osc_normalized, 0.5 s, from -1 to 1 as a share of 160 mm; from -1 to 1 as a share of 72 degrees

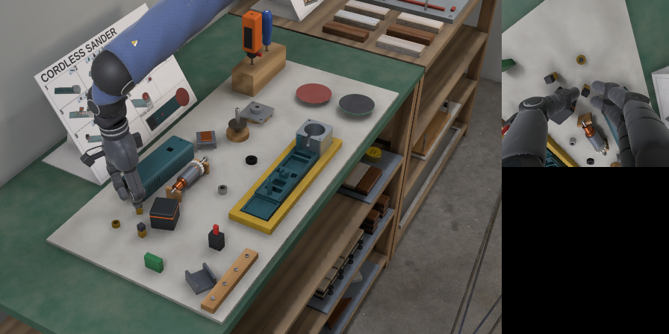R 942 6 69, -9 -3 -100, 65 -76 -3, 19, tips 0 -21 176, 15 20 178, -15 20 178. Base. Camera 438 1167 1158, 15 -76 -63, -98 -19 0

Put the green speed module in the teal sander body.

[-0.003, -0.001, -0.027, -0.005, 0.002, 0.009, 0.75, 0.000, 0.000, 0.000, 0.000, 0.000, 0.000, 0.000, 0.000, 0.000, 0.000, 0.000, 0.000]
